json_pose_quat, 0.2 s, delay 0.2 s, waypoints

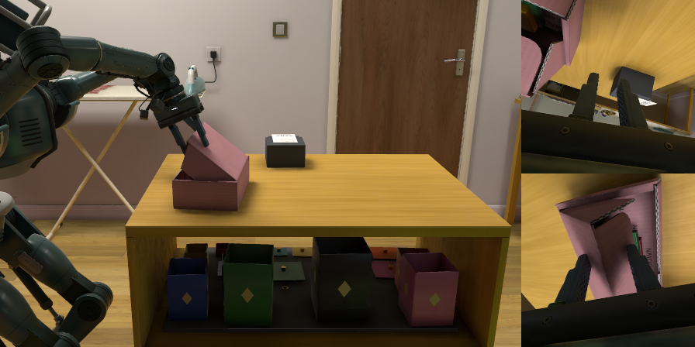R 544 -51 148, 39 0 -92, -92 3 -39, 45. L 502 206 140, 70 -2 -71, -9 99 -12, 24. Base. Camera 791 -1368 483, -6 95 -29, 100 6 0
{"right": {"position": [0.544, -0.051, 0.148], "rotation": [0.143, -0.683, 0.702, -0.141], "gripper": 0.045}, "left": {"position": [0.502, 0.206, 0.140], "rotation": [0.379, -0.063, 0.922, -0.037], "gripper": 0.024}, "base": [0.000, 0.000, 0.000]}

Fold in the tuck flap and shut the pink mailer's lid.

{"right": {"position": [0.532, -0.051, 0.123], "rotation": [0.209, -0.667, 0.685, -0.208], "gripper": 0.044}, "left": {"position": [0.503, 0.206, 0.139], "rotation": [0.385, -0.058, 0.920, -0.035]}}
